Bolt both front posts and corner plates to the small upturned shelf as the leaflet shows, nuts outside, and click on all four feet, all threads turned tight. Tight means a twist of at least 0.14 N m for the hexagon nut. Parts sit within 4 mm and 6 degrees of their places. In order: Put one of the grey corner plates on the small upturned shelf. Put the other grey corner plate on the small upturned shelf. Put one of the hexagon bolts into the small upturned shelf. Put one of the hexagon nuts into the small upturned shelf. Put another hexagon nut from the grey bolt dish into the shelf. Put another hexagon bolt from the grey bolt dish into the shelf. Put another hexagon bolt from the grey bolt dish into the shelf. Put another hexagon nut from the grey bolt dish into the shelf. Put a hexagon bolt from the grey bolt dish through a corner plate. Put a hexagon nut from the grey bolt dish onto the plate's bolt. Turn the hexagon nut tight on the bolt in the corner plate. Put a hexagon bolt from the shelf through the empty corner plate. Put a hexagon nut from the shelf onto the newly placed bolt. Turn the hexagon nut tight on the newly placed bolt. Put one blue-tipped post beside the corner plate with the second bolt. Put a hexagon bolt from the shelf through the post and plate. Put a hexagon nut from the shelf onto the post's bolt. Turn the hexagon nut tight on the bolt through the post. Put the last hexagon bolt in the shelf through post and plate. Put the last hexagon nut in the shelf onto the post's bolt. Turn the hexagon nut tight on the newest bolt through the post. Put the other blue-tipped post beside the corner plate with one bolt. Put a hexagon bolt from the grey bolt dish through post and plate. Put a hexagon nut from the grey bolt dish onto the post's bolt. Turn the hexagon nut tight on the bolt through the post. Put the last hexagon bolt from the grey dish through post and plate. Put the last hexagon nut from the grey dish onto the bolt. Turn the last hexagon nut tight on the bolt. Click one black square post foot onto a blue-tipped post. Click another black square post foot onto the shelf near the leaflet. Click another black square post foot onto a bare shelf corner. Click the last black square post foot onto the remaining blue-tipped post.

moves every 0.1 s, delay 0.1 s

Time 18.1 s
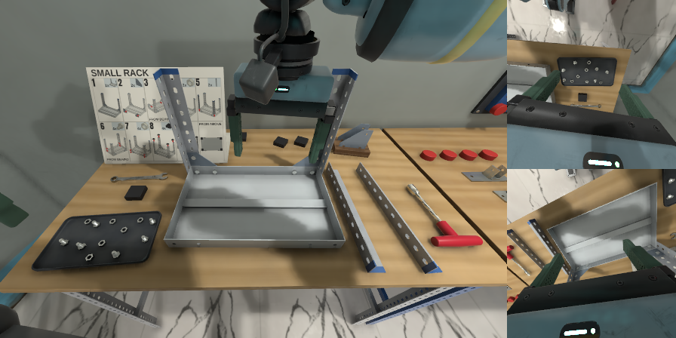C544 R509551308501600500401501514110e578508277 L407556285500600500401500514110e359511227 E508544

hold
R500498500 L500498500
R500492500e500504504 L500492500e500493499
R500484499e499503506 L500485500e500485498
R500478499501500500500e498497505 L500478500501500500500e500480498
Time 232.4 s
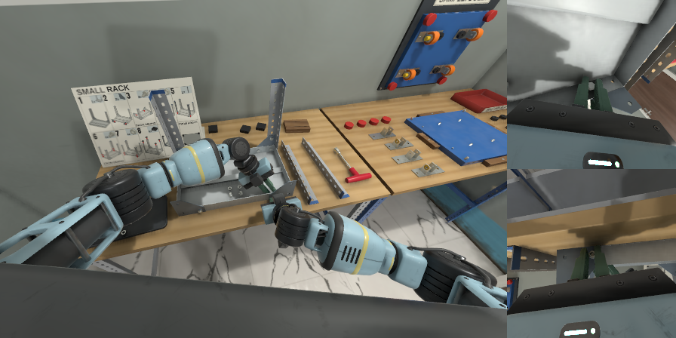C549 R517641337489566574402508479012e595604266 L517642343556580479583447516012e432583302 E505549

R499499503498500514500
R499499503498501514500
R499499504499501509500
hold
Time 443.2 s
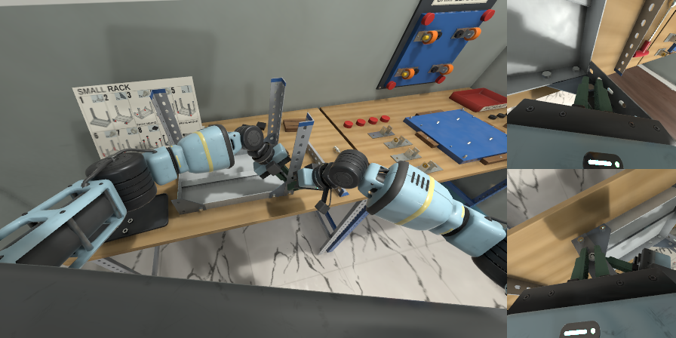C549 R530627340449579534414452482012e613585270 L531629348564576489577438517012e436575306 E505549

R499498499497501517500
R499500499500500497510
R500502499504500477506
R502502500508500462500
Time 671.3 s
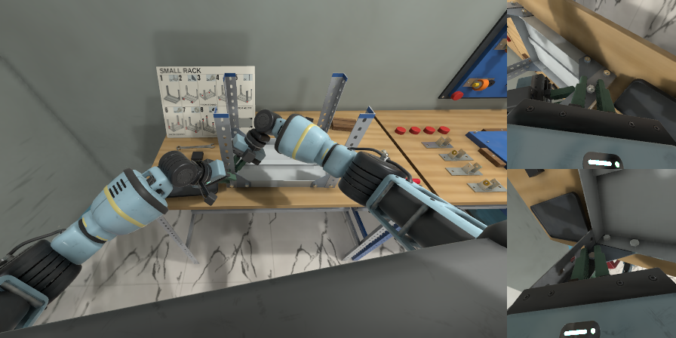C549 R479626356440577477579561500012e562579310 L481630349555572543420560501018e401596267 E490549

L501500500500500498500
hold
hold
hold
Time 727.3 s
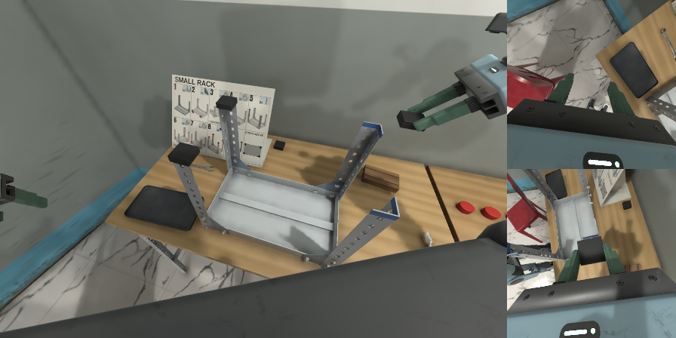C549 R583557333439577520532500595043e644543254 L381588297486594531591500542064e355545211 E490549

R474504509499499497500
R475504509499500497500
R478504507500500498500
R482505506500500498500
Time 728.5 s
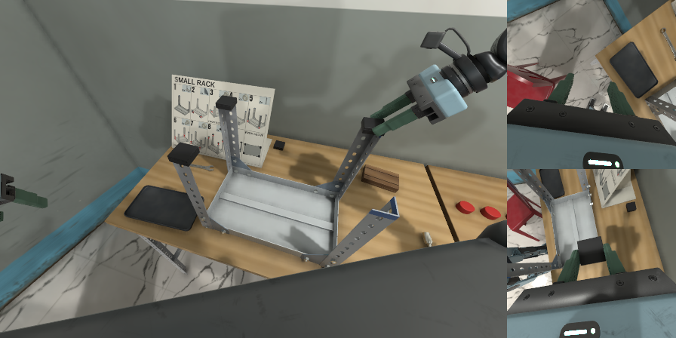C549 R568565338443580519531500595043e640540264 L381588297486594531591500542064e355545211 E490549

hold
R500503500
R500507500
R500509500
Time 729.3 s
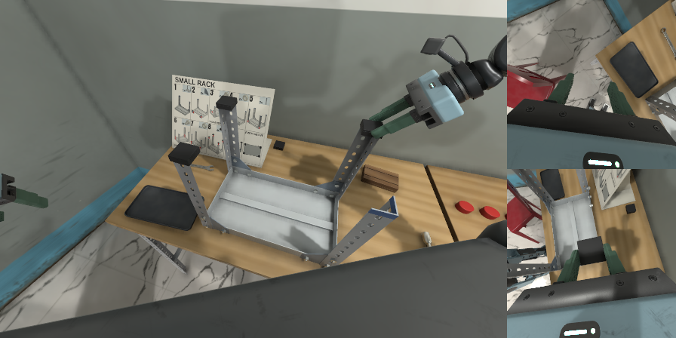C549 R568566338441578520531499595043e641541264 L381588298486594531591500542064e355545212 E490549

hold
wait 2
R500513500
R500508500
R500503500
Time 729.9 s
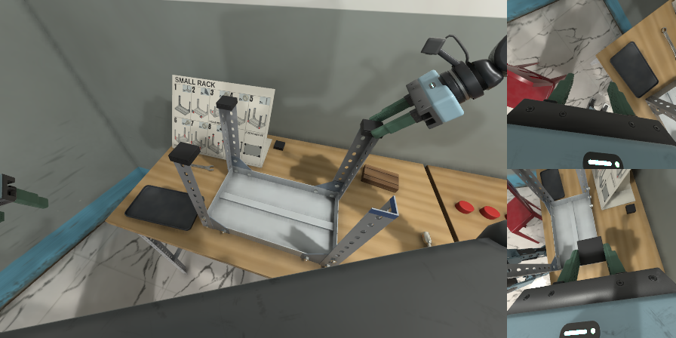C549 R569566338441578520532499595043e641541264 L381588297486594531591500542064e356545212 E490549

R501499499
hold
R500498500
hold
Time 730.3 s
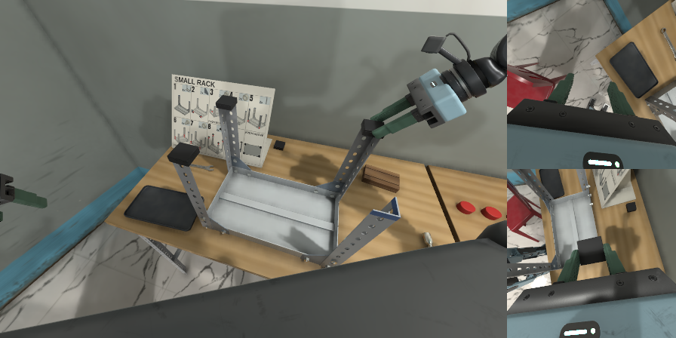C549 R568566337443579519531499595043e641541263 L381588297486594531591500542064e355545211 E490549

hold
R501498499499500499521 L501479503
R502496499 L503458505
R507485498 L503448503
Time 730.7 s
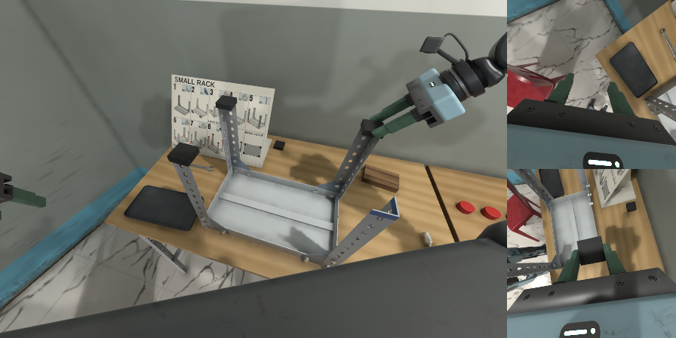C549 R568566337443580519531500595045e641541264 L381584298486594531591500542064e355544212 E490549

R509476497 L502449501
R502468499e498490506 L500449499
R492467502e494486512 L498450497
R492479503 L497454497
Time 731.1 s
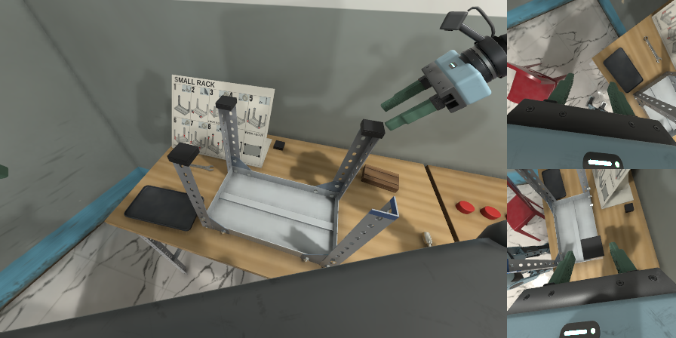C549 R570556337443580519531500595064e640539265 L382562299486594531591499542064e356541219 E490549

R496493502 L497461497
L499477498
L500492499
hold
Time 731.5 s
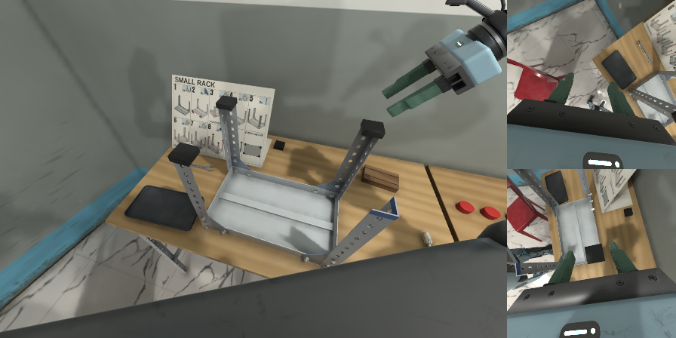C549 R568551338444580519531500595064e639536267 L381546297486594531591499542064e357536224 E490549

L499501500
hold
R501501500
hold
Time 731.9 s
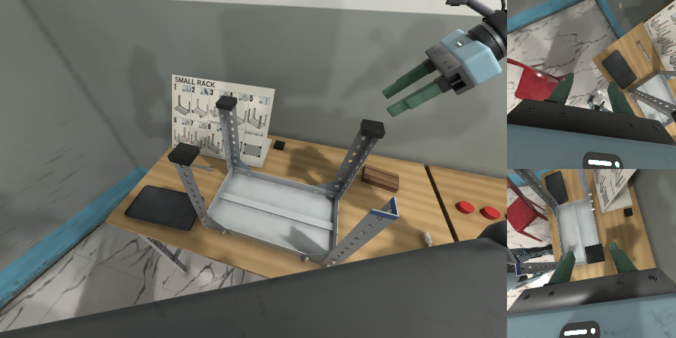C549 R568551338444580519531500595064e639536267 L381546297486594531591499542064e357536225 E490549

R501501500
hold
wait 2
B500499495
B500497487
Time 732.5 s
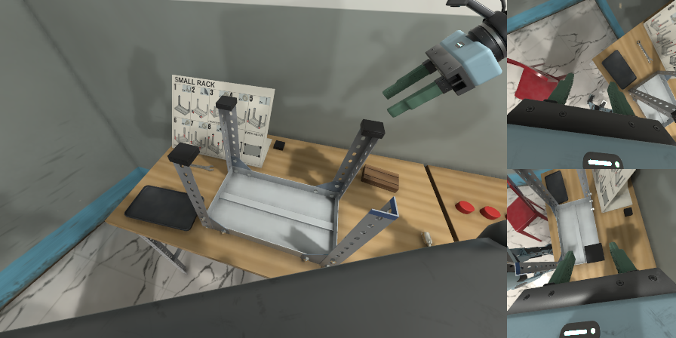C549 R569551338444580519531500595064e639537267 L381546297486594531591499542064e357536225 E490549

B501495478
B502493469
B502491460
B502489452
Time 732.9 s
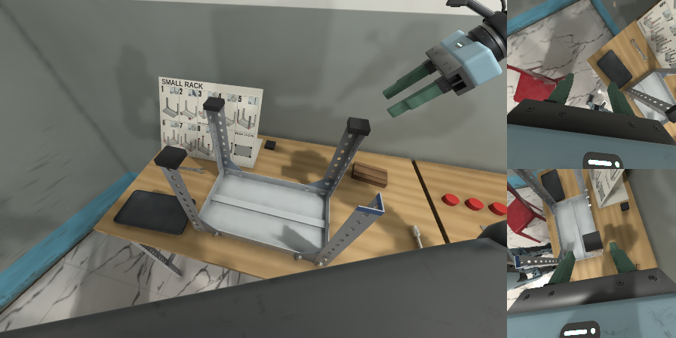C549 R569551338444580519531500595064e639537267 L381546297486594531591499542064e357536225 E490549

B503487444
B503485438
B503484432
R501501500 B503483428
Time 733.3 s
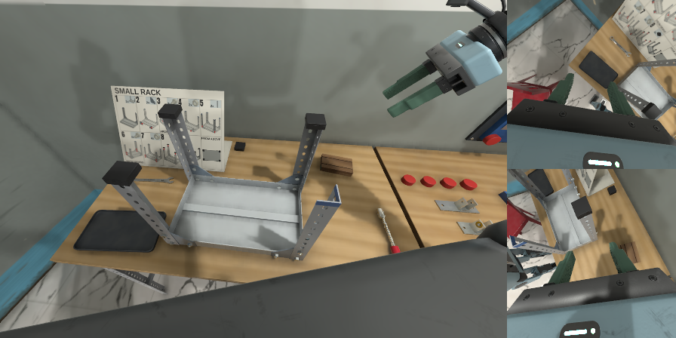C549 R569551338444580519531500595064e639537267 L381546297486594531591499542064e357536225 E490549

B503482423
B503482420
B503481418
B503481418
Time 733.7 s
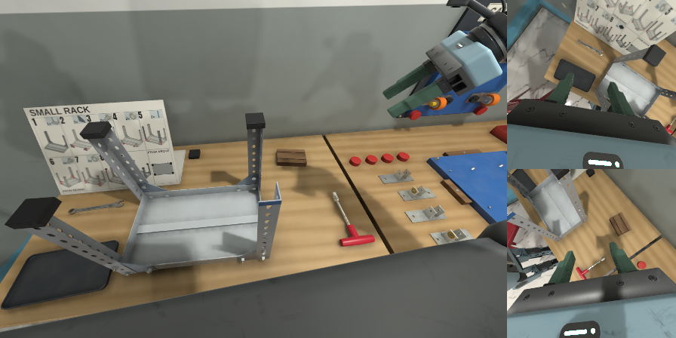C549 R569551337444580519531500595064e639537267 L381546297486594531591499542064e357536225 E490549

R500500500 B504481418
B504481420
B503482422
B503483425
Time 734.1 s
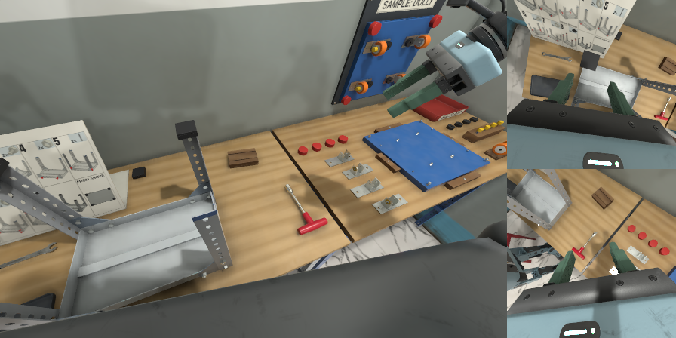C549 R569551337444580519531500595064e639537267 L381546297486594531591499542064e357536225 E490549

B503484429
B503485435
B502486442
B502488448
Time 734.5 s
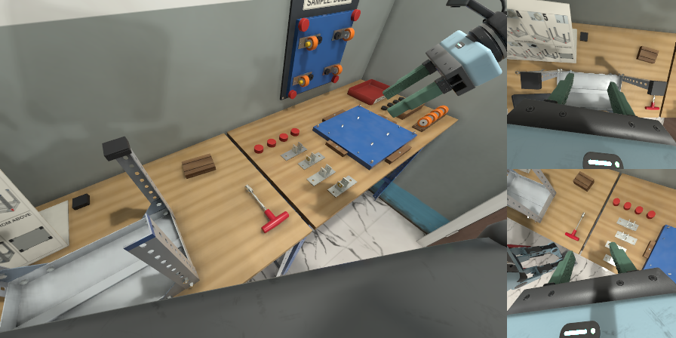C549 R569551338443580519531500595064e639537267 L381546297486594531591500542064e357536225 E490549

B502490456
B502492464
B502493473
B501496482
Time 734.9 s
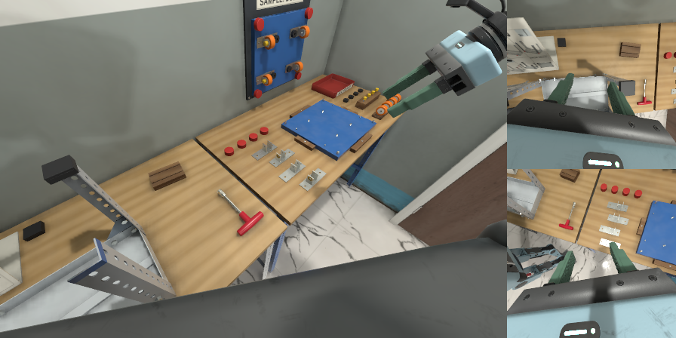C549 R569551338443580519531500595064e639537267 L381546297486594531591500542064e357536225 E490549

B500498492
hold
hold
hold
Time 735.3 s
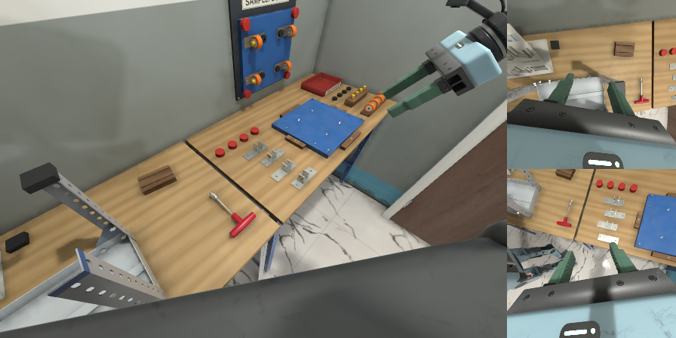C549 R569551338444580519531500595064e639537267 L381546297486594531591500542064e357536225 E490549

hold
hold
hold
hold
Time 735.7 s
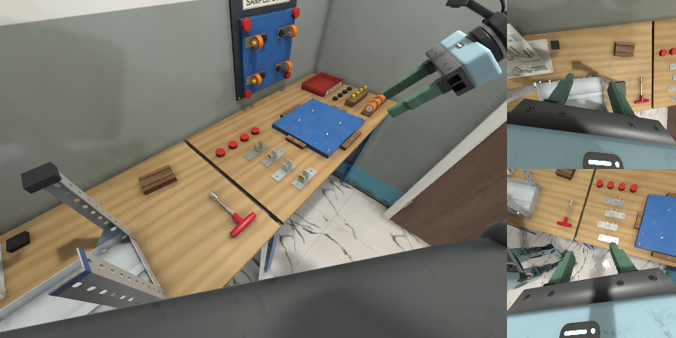C549 R569551338444580519531500595064e639537267 L381546297486594531591500542064e357536225 E490549

E510500
E533500
E566500
E599500
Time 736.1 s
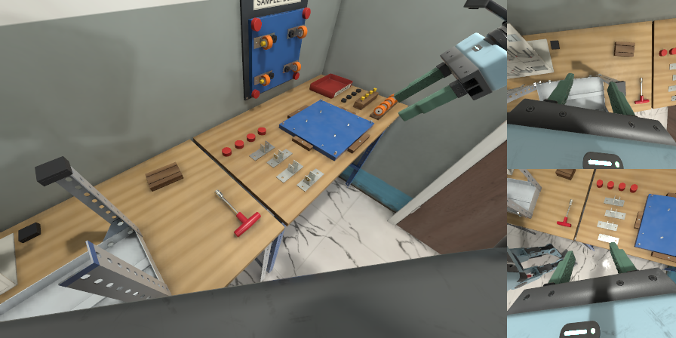C549 R576551332445580523538500592064e641537257 L386546306489594532594499535064e357536235 E494549

E626500
E643500
E648500
E641500
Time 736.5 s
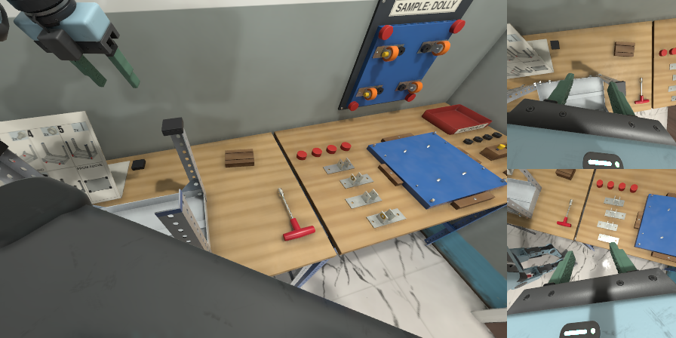C549 R618551279464580547580500560064e636537182 L440546353506594533599499483064e379536307 E525549

E622500
E593500
E557500
hold
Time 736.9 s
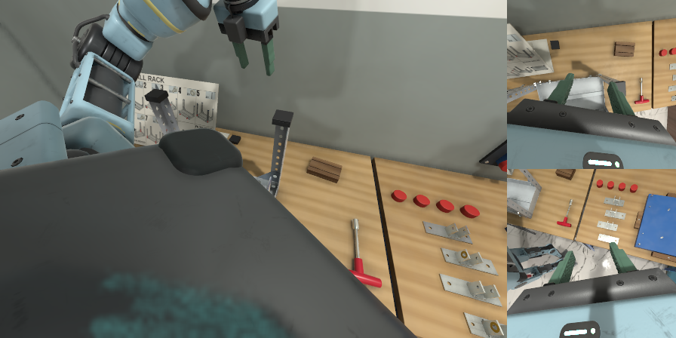C549 R627551216492580559599500514064e595537122 L508546366522594526578499437064e432536356 E554549

hold
hold
hold
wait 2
L512506521500497495500
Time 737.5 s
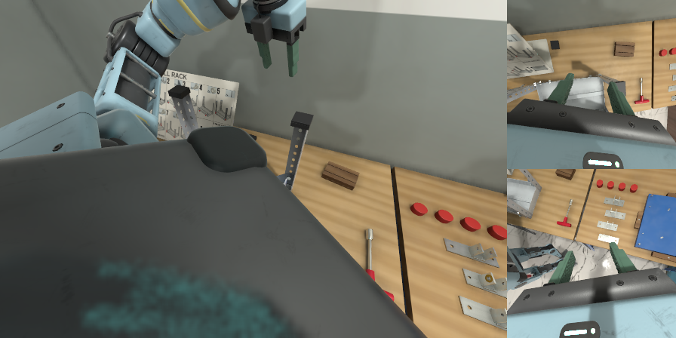C549 R626551208495580559600500508064e588537116 L516546365523594525574499433064e440536360 E557549

L524513541499495491500
L526523546498493490500
L521528541498490491500
L513528531496484495500
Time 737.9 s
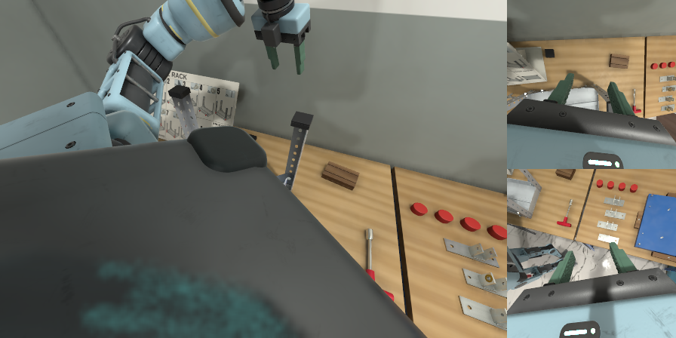C549 R626551208495580559600500508064e588537116 L524551378531592525578491438064e440539360 E557549

L506525521494477499500
L503522515494474501500
L502521512494475502500
L500520511494475502500
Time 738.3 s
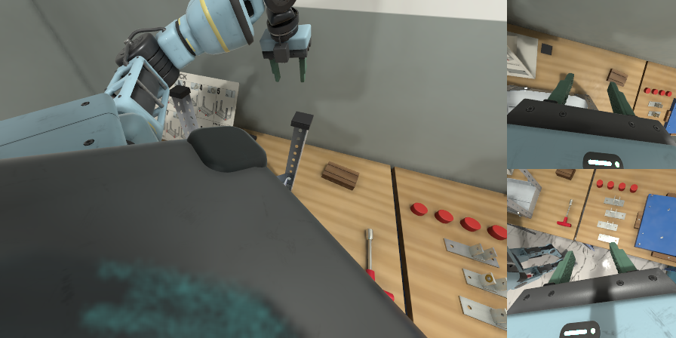C549 R626551208495580559600500508064e588537116 L527562389526593527592485465064e444542361 E557549

L499520510495475503500e512500502
L498520509496475503500
L498521510497475504500
L497523509497475504500
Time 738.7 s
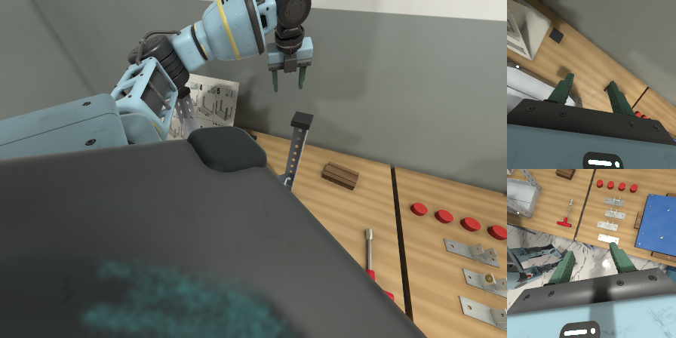C549 R626551208495580559600500508064e588537116 L527571393512596527599487502064e449542362 E557549

L497523509498475504500
L495523509499475505500
L495524509500475505500
L494526509502473506500
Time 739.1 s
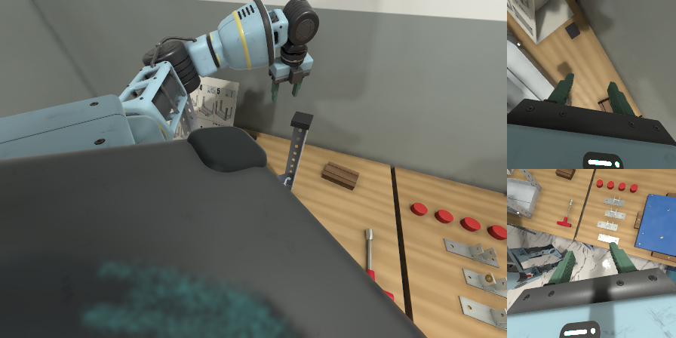C549 R626551208495580559600500508064e589537116 L525581397496597525592494539064e456545363 E557549

L492528510503472507500
L490529510504471507500
L489531511506470508500e520508499
L488533511508470510500e522509498
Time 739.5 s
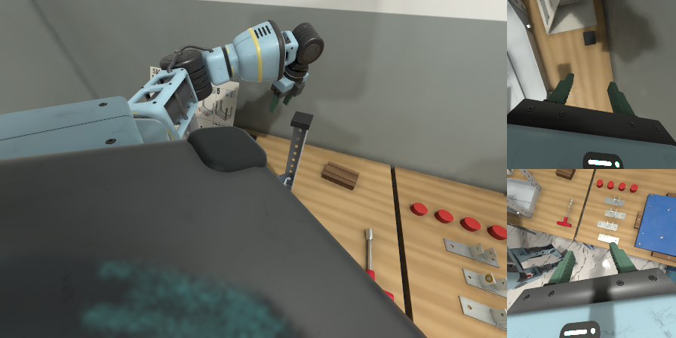C549 R626551208495580559600500508064e588537116 L522592402476594523569499573064e463549363 E557549

L487534512509473510500
L484538513508482509500
L482540516505492507500
L480539516502499506500
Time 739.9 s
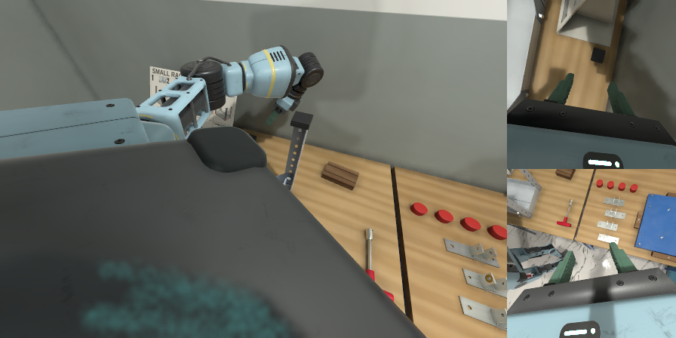C549 R626551208495580559600500508064e588537116 L516607407455587522537496593064e471554361 E557549

L480536515501502505500
L481533515501503505500
L481530515501504505500
L481526514501503504500
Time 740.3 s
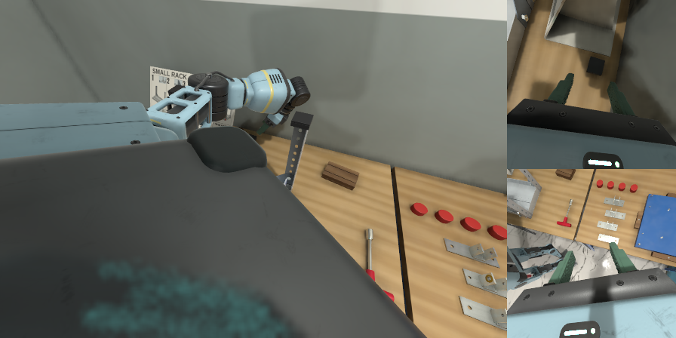C549 R626551208495580559600500508064e588537116 L507623414448582524538497593064e473561360 E557549

L481523514501503504500
L481522514500503504500
L483519513500502504500
L489512508
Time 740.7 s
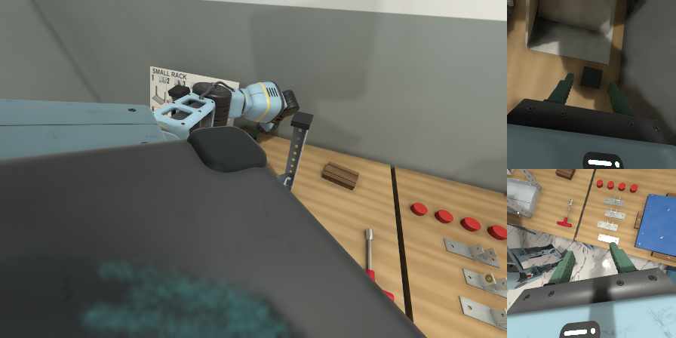C549 R626551208495580559600500508064e588537116 L499633420444578527542499591064e474565359 E557549

L496504503501501501500
hold
hold
L501507499
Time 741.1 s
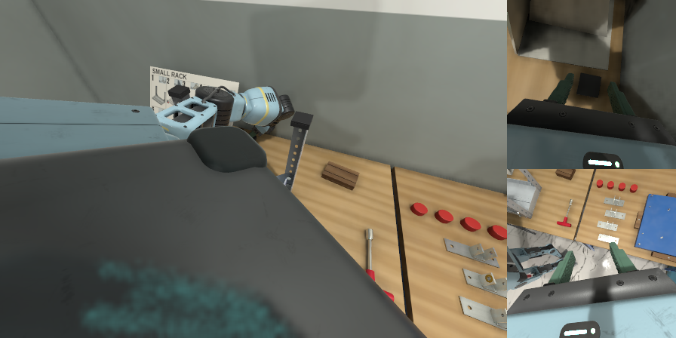C549 R626551208495580559600500508064e588537116 L496636422442576528543500590064e474567359 E557549

L502514498
L502516498499500500500
L501512499
L500507499
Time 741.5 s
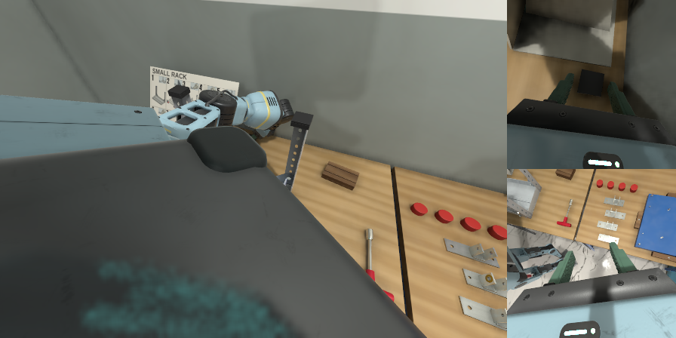C549 R626551208495580559600500508064e588537116 L497641422442576528543500590064e477570357 E557549

L500502500
hold
L500500500500500499460
L500500500500500500460
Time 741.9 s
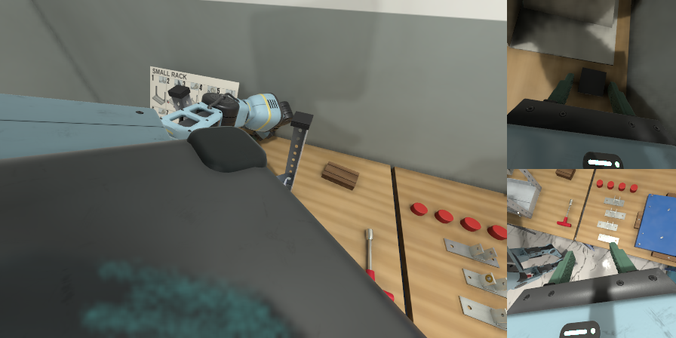C549 R626551208495580559600500508064e588537116 L497642421442577528543501590064e478571357 E557549

L500500501500500500460
L501500500500500500460
L500500500500500500490
L500500500500500500490
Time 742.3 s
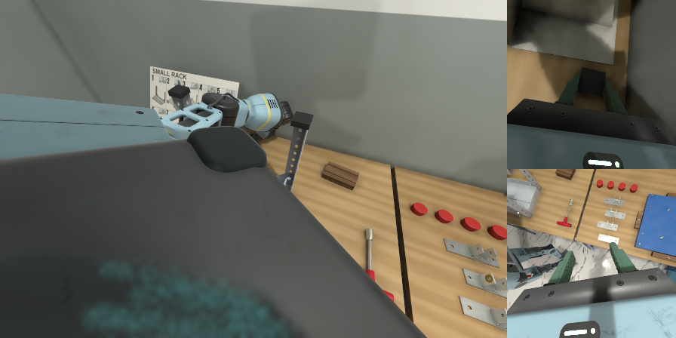C549 R626551208495580559600500508064e588537116 L497642421442577528543500590044e477571357 E557549

L500500500500500500490
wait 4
Le502495501
hold
Le504491501
hold
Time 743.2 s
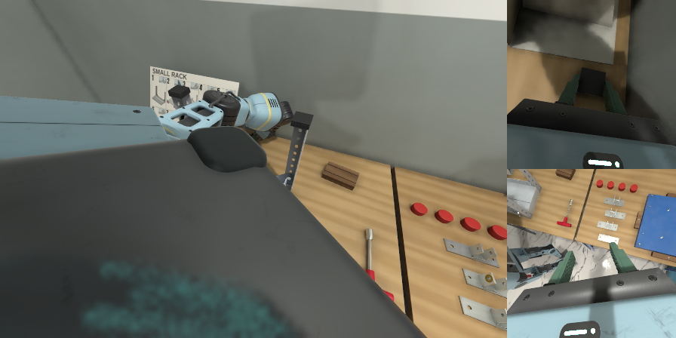C549 R626551208495580559600500508064e588537116 L497642422442577528543500590044e478569357 E557549

Le505491501
Le506491501
Le505491501
Le505492501
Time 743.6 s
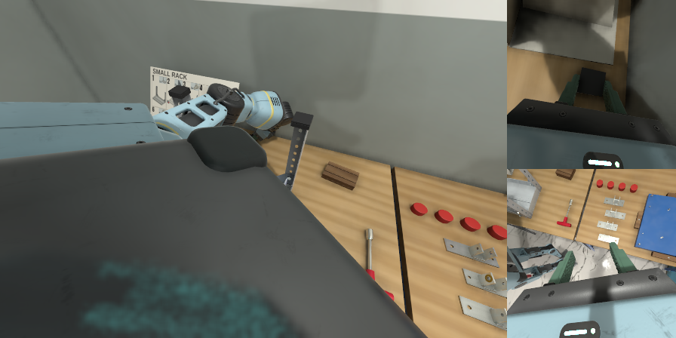C549 R626551208495580559600500508064e589537116 L497643422442577528543500590044e480566358 E557549

hold
hold
hold
L502487499500502500500e494486504
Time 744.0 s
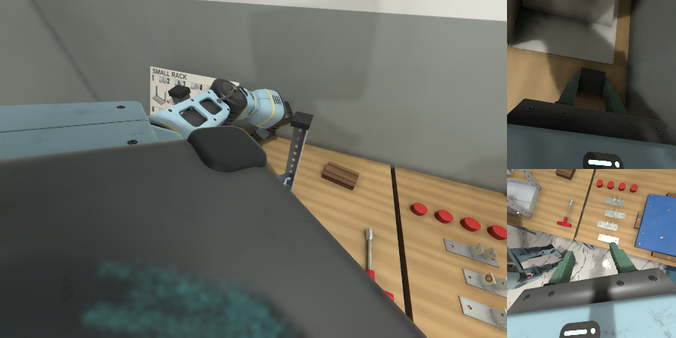C549 R626551208495580559600500508064e588537116 L497643422442577528543500590044e482564358 E557549

L507476497500505499500
L521476492499514497500
L533485487498523495500
L541487485498529494500
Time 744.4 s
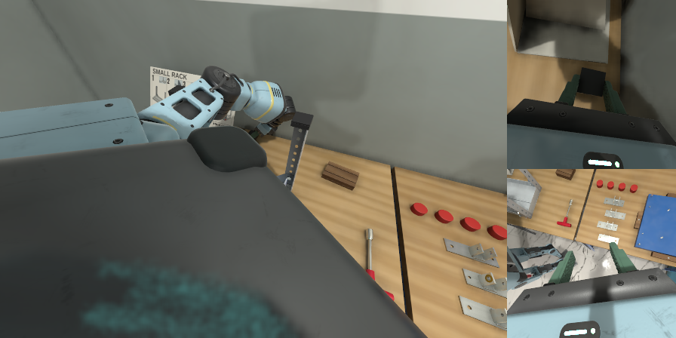C549 R626551208495580559600500508064e589537116 L501636420447578533552500585044e477556360 E557549

L543486485498531494500
L544485484498532494500e488484503
L544484483498532493500e488485502
L544483482498532493500e488488501
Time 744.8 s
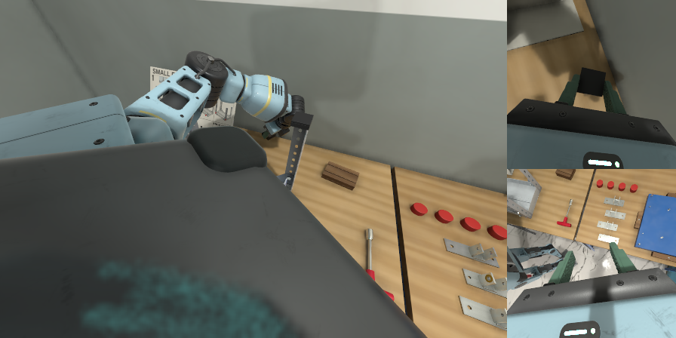C549 R626551208495580559600500508064e588537116 L519630413472583549584496554044e470549362 E557549

L544481482498533493500e488490501
L542481481498533493500e489492501
L542479481498533493500
L542474480498533493500
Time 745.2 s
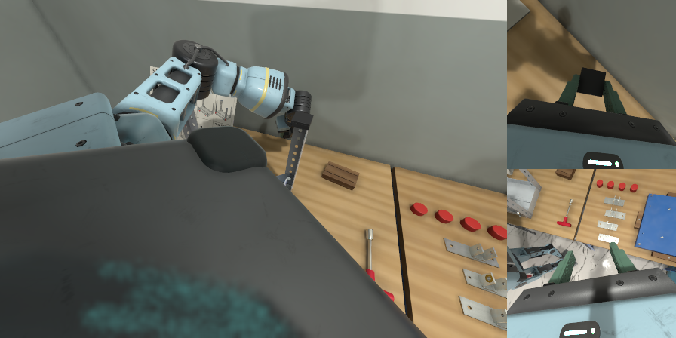C549 R626551208495581559600500508064e588537116 L538622405506586551599488508044e466544362 E557549

L542474478498534493500
L542471477498534493500
L541468476498534493500
L540465474498533493500e505490499
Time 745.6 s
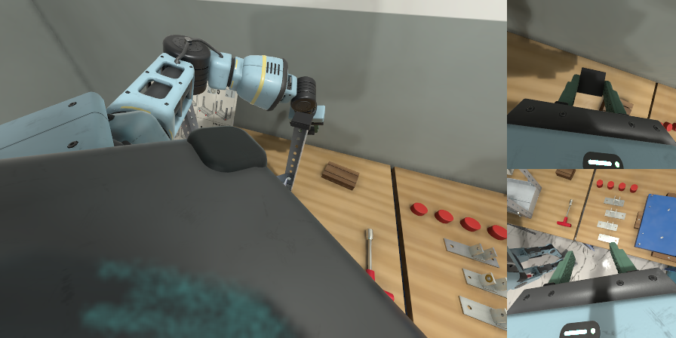C549 R626551208495580559600500508064e589537116 L556611396537585537589478461044e463542363 E557549

L538463473498531494500
L535458470498529495500
L532454467498525496500
L527450464499517497500
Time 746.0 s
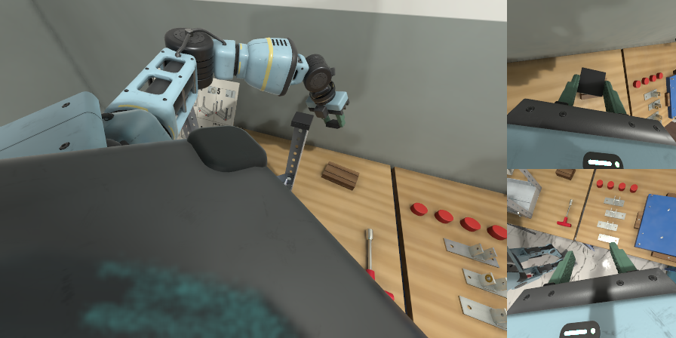C549 R626551208495580559600500508064e589537116 L572595384556582512561470427044e467538362 E557549

L519450462e511479496
L509453462501496501500e507473495
L501458463501487503500e506469493
L494467466501481505500
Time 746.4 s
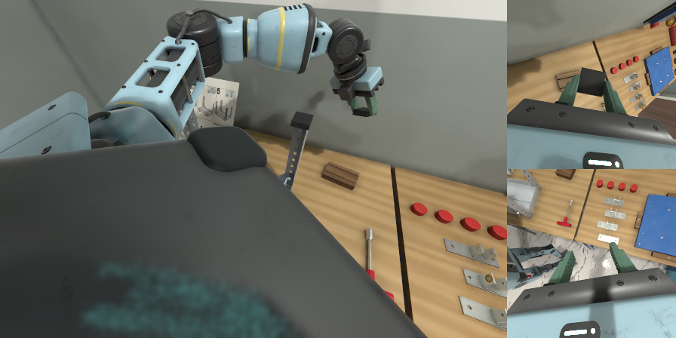C549 R626551208495580559600500508064e588537116 L581574368559581505551468420044e472530360 E557549

L488473469501477505500
L483481470501473506500
L480482469502471506500
L476485467502468507500e520470483
